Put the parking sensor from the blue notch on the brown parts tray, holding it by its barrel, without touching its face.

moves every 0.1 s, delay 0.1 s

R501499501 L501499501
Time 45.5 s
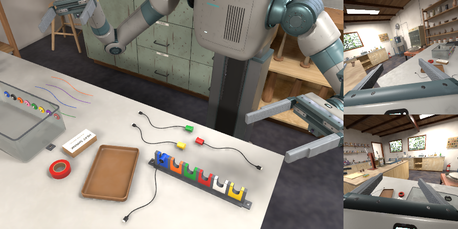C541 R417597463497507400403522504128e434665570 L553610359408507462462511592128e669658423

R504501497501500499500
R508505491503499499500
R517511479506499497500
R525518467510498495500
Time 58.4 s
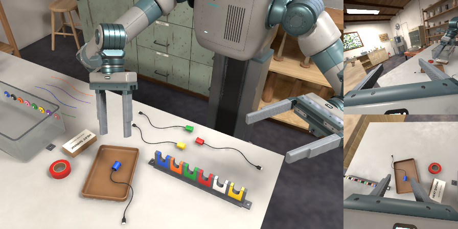C541 R464647395503585448410525535071e430639492 L553610359408507462462511592128e669658423

hold
hold
hold
hold
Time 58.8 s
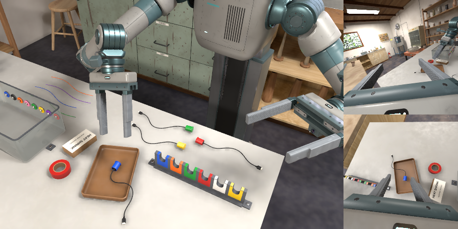C541 R464647395503585448410525535071e430639492 L553610359408507462462511592128e669658423

done
